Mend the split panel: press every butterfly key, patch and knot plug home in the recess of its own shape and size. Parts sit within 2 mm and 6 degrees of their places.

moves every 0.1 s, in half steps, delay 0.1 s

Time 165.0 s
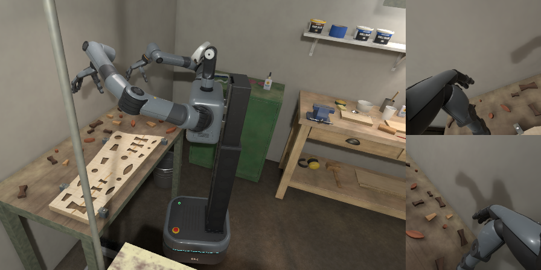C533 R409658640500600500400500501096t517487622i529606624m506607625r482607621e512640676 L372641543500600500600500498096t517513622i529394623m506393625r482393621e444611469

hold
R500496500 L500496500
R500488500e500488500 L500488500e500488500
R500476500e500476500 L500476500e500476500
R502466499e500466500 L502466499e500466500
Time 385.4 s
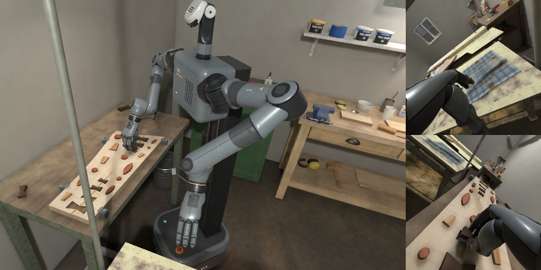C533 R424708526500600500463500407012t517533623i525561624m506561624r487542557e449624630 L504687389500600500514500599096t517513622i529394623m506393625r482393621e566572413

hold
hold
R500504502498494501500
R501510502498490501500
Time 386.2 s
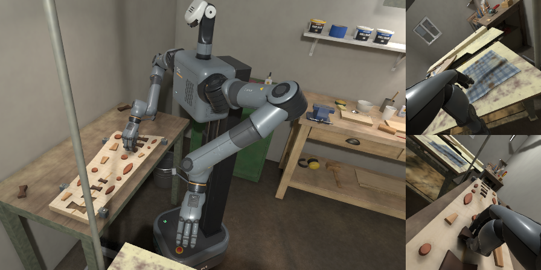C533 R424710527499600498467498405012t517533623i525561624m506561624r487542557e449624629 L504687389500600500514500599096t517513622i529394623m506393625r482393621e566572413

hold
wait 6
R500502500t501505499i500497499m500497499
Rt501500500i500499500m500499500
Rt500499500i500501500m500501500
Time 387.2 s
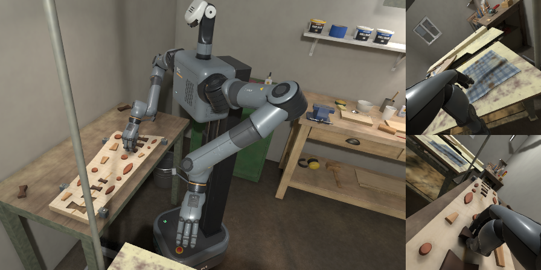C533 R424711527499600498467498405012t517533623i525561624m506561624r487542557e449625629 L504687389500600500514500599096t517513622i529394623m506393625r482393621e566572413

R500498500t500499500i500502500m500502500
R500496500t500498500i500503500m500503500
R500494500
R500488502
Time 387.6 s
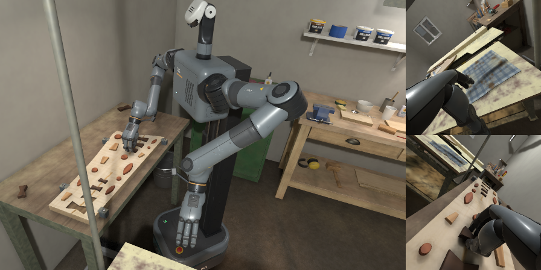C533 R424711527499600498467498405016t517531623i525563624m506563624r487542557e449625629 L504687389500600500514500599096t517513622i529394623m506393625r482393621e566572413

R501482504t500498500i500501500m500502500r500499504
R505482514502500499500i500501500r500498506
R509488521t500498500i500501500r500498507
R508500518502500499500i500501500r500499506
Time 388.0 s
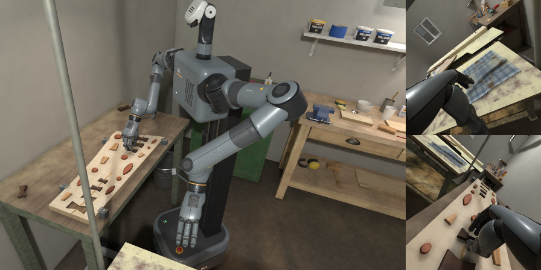C533 R425708528499600499467498405020t517529623i525565624m506566624r487541560e448621630 L504687389500600500513500599096t517513622i529394623m506393625r482393621e566572413

R505508514r500500504
R502514507r500500503
R500518502
R500512500
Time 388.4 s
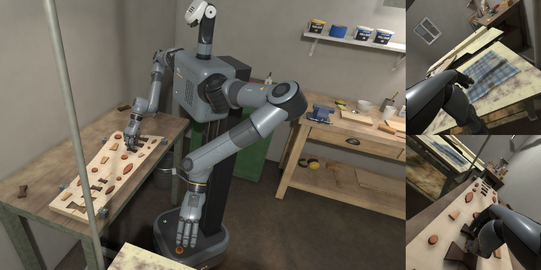C533 R426709531499600500467500405022t517528623i525566624m506566624r487540566e449619631 L504687389500600500514500599096t517513622i529394623m506393625r482393621e566572413

Rt500499501i500502501
Rm500502501
Ri500503501
R499504504t500497500i501507501m500505501
R494488515502508499500t500495500i501510501m500508501
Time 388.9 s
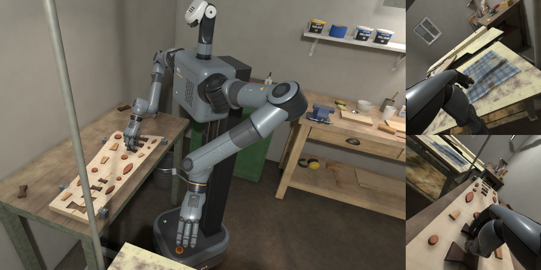C533 R426709531499600499468499405022t517527624i525565624m506566624r487540567e450620631 L504687389500600500514500599096t517513622i529394623m506393625r482393621e566572412

R487470534502516499500i501511501m500509501
R476474562500526500500i500504500m500504500
R470490587500536500500i500499500m500500499
R464500600500540500500
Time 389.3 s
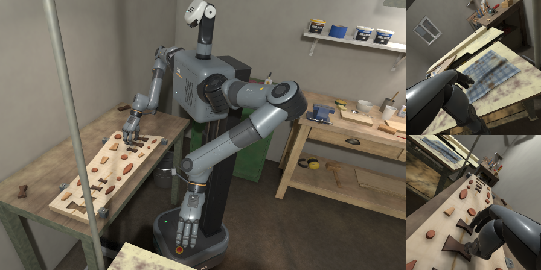C533 R423705538500600500457500410036t517522624i526575625m506574625r487540567e453612635 L504688389500600500513500599096t517513622i529394623m506393625r482393621e566572413

R462502604500542500500m500498500
R462502604502546500500i500499500
R462502604501548502500
R461502606501548502500
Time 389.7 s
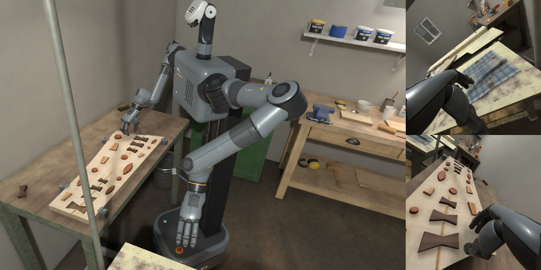C533 R415705560501600499431500428034t517522624i526572625m506572625r487540567e470606640 L504687389500600500514500599096t517513622i529394623m506393625r482393621e566572413

R463500604502548500500
R463500604502550500500
R462502604502552500500
R462502604500552500500
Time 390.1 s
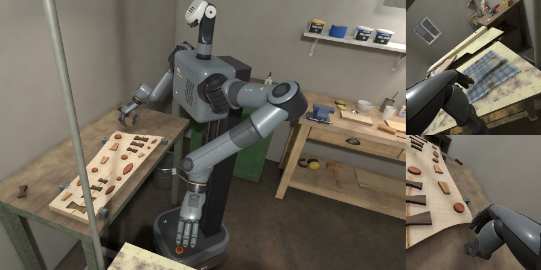C533 R407705583500600499410500457034t517522624i526572625m506572625r487540567e485606640 L504687389500600500513500599096t517513622i529394623m506393625r482393621e566572413

R462502604500552502500e529518493
R462502602502552500500
R462502602502550500500
R462502602502548500500
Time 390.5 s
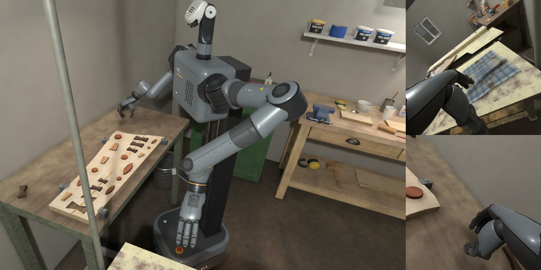C533 R398705605500600499400500495034t517522624i526572625m506572625r487540567e491609639 L504687389500600500514500599096t517513622i529394623m506393625r482393621e566572413

R462500602502548500500
R462500602500548500500e486518499
R463500600500546500500e475514500
R462500602502544500500e471516499
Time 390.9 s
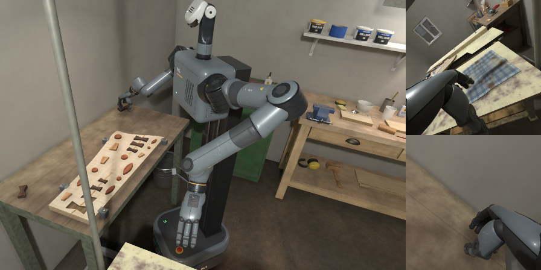C533 R390705628500600499405500532034t517522624i526572625m506572625r487540567e490613639 L504687389500600500513500599096t517513622i529394623m506393625r482393621e566572413

R463502598502542500500e468520498
R466508586502536500500
R473516567502530500500
R486526538502522500500
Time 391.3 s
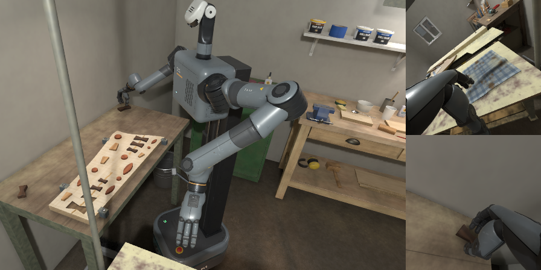C533 R382706649499600499419500559034t517522624i526572625m506572625r487540567e483617638 L504687389500600500514500599096t517513622i529394623m506393625r482393621e566572413

R495530511502512500500
R498518500
hold
R502500500500500500500
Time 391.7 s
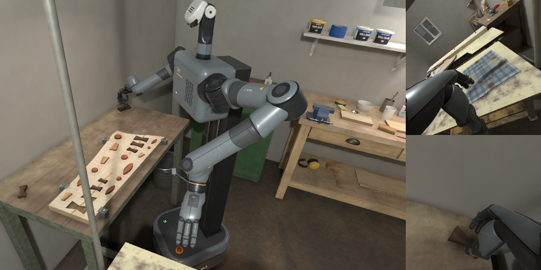C533 R380711654499600500426500568034t517522624i526572625m506572625r487540567e480623637 L504687389500600500514500599096t517513622i529394623m506393625r482393621e566572413

hold
R500500500
hold
hold
R500508500
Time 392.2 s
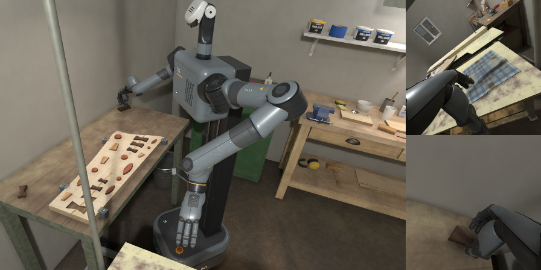C533 R380711654499600500427500568034t517522624i526572625m506572625r487540567e480623636 L504687389500600500513500599096t517513622i529394623m506393625r482393621e566572413

R502520500t500503500i500496500m500497500
R502526500t500509500i499491500m500491500
R500524500t500502500i500498500m500499500
R500516500t500507499i500497499m500497499r500500499
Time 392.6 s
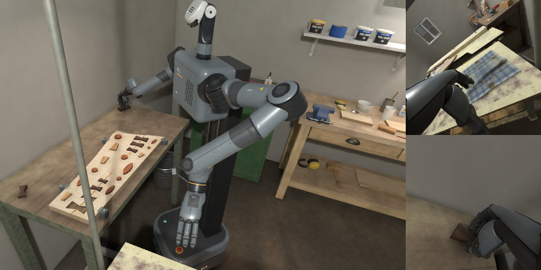C533 R380715654499600499427500568024t517526624i525567625m506567625r487540567e480625635 L504687389500600500514500599096t517513622i529394623m506393625r482393621e566572413

R500506500t500503500i500495500m500496500r500501500
R502502500t500504500
Rt500499500i500498500m500495500r500500501
Rt500504499i500499499m500499499
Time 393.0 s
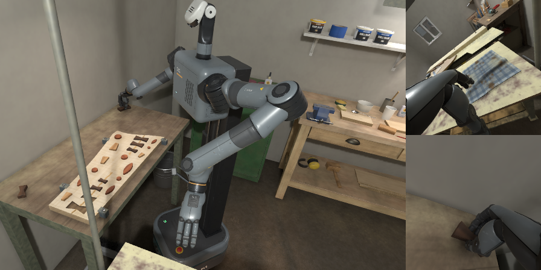C533 R380717654499600500426500568019t517528624i525564625m506564625r487541566e480627635 L504687389500600500513500599096t517513622i529394623m506393625r482393621e566572413

Rt501509497i500497498m500498498r500500498
Rt501515496i500495498m500497498r500500497
Ri500494498m500495498
Rt501512497r500500497
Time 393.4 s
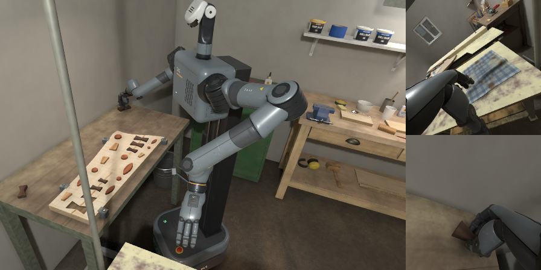C533 R380717654499600500427500568017t517530623i525564624m506564624r487540565e480627635 L504687389500600500514500599096t517513622i529394623m506393625r482393621e566572413

Rr500500497
R500494500e497490505
R500468500500498500500r500500497
R500442492500494500500
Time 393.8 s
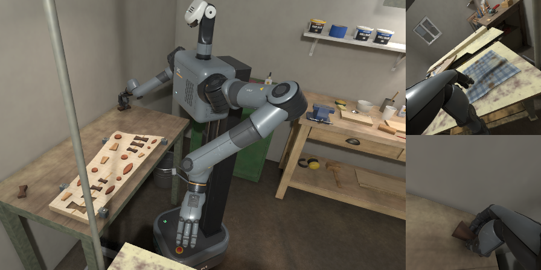C533 R380716654499600500426500568017t517531623i525564624m506564624r487540562e479626635 L504687389500600500513500599096t517513622i529394623m506393625r482393621e566572413

R502438459500484500500
R504452427500478500500r500501497
R505474406500476500500e511480505
R505492396500476500500e504494501
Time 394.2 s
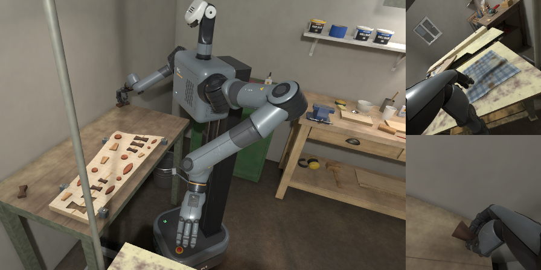C533 R381704643499600500418499558017t517531623i525564624m506564624r487541559e483618638 L504687389500600500514500599096t517513622i529394623m506393625r482393621e566572413

R504500394500476500500e498502500
R504500394498476500500r500501499
R504500394498476500500
R506500394498474500500
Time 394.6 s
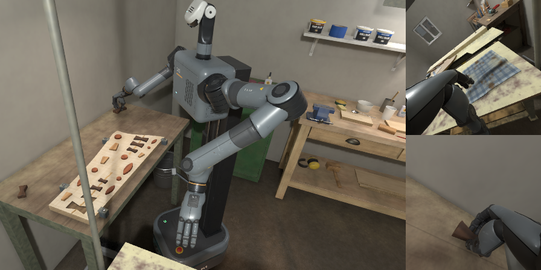C533 R382704620499600500409499542017t517531623i525564624m506564624r487542557e483618638 L504687389500600500514500599096t517513622i529394623m506393625r482393621e566572413

R506500394500474500500e478508499
R504500394500474500500
R504500394498472500500
R506500394498472500500
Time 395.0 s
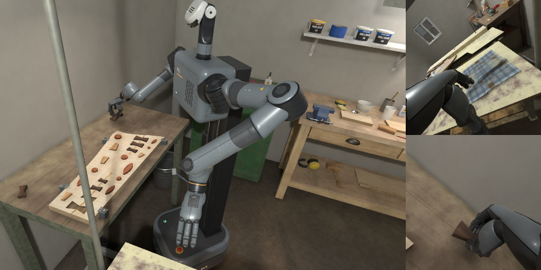C533 R384704596499600500403499523017t517531623i525564624m506564624r486542557e479621637 L504687389500600500513500599096t517513622i529394623m506393625r482393621e566572413

R506500394498472500500e459518490
R506498394498472500500e453518488
R506498394498472500500e452522484
R506500394500472500500
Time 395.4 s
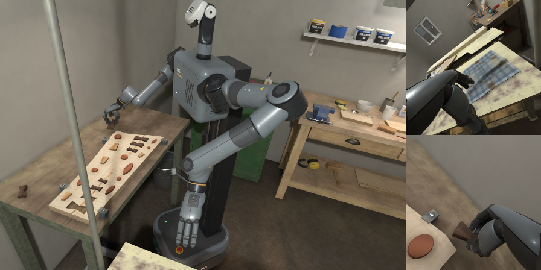C533 R385704573499600499400500502017t517531623i525564624m506564624r486542557e470625635 L504687389500600500513500599096t517513622i529394623m506393625r482393621e566572413

R504500394500470500500
R506500394498472500500
R506498394498472500500
R506498394498470500500e448532462
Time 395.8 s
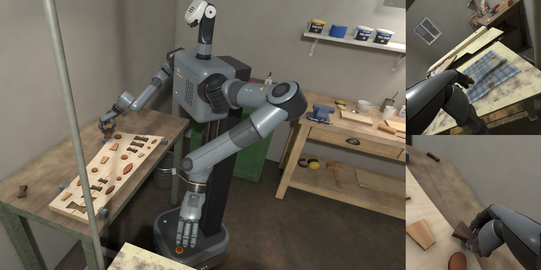C533 R386704549500600500402500480017t517531623i525564624m506564624r486542557e460633629 L504687389500600500514500599096t517513622i529394623m506393625r482393621e566572413

R506500394498470500500
R506500394500472500500
R506498394500472500500
R506498394498470500500
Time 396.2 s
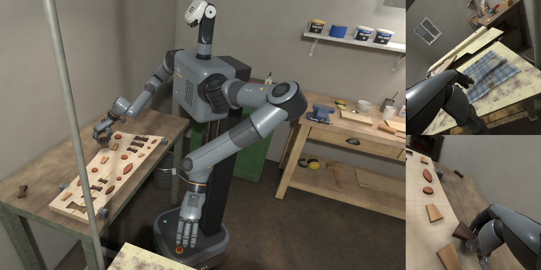C533 R388704526500600500409500459017t517531623i525564624m506564624r486542557e449642619 L504687389500600500514500599096t517513622i529394623m506393625r482393621e566572413

R506500394498470500500
R506498394498472500500
R506498394498472500500e452518430
R506498394500472500500e453512426
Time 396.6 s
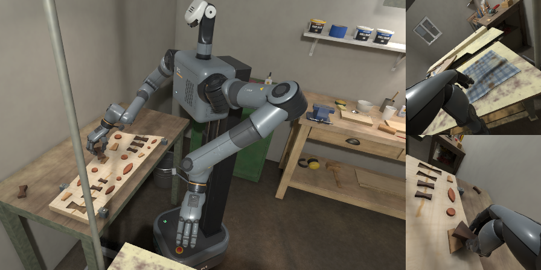C533 R389704502500600499420500440017t517531623i525564624m506564624r486542557e439649605 L504687389500600500514500599096t517513622i529394623m506393625r482393621e566572413

R506498394500474500500e458512421
R505500396498474500500e463508418
R507500397498474500500
R508498395498474500500
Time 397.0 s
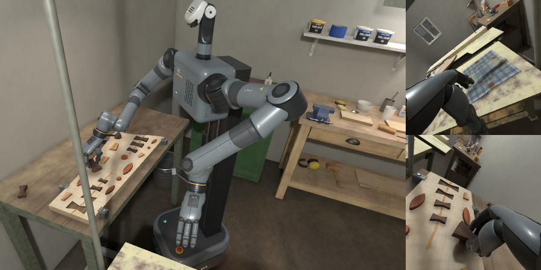C533 R390704479501600500434500425017t517531623i525564624m506564624r486542557e429651587 L504687389500600500513500599096t517513622i529394623m506393625r482393621e566572413

R506498394500474500500
R505498396500476502500
R506498394498476501500
R505500396498478500500
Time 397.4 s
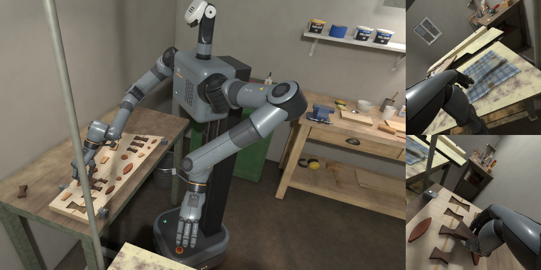C533 R392704455500600500450500413017t517531623i525564624m506564624r486542557e423650567 L504687389500600500513500599096t517513622i529394623m506393625r482393621e566572413

R505498396500478500500
R505498398500478500500
R504500410498482501500
R503506429498486501500
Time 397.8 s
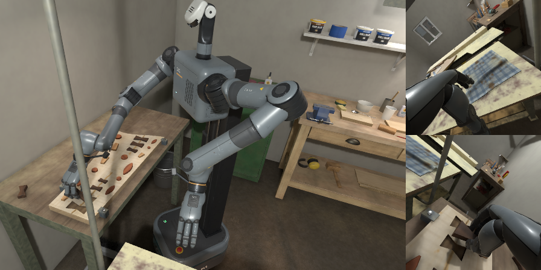C533 R393704432501600500466501406017t517531623i525564624m506564624r486542557e422644544 L504687389500600500513500599096t517513622i529394623m506393625r482393621e566572413

R502514461498492500500
R501522490498496500500
R500518502
hold
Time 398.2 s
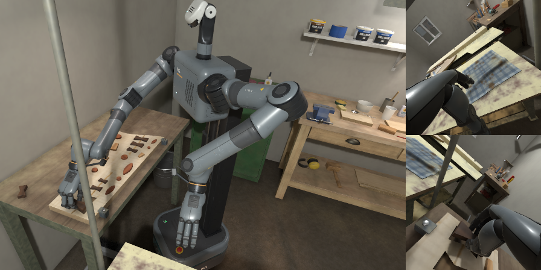C533 R393708425501600500471500404017t517531623i525564624m506564624r486542557e425641532 L504687388500600500513500599096t517513622i529394623m506393625r482393621e566572413

hold
hold
hold
hold
